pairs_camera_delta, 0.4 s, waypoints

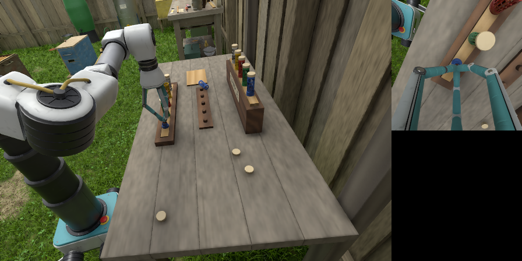R -124 -47 791, 12 76 64, 99 -16 0, 0, tips 0 -5 199, 3 3 200, -6 3 200. Base. Camera 1316, -12 -76 -63

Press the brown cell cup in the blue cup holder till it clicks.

position x=+1 y=+15 z=+11 rotation rx=+0.0 ry=+0.0 rz=+0.1 thumb thumb_x=+0 thumb_y=+9 thumb_z=-3 index index_x=-12 index_y=-8 index_z=-5 middle middle_x=+12 middle_y=-7 middle_z=-5 | base forward=+0 left=+0 turn_left=+0.0
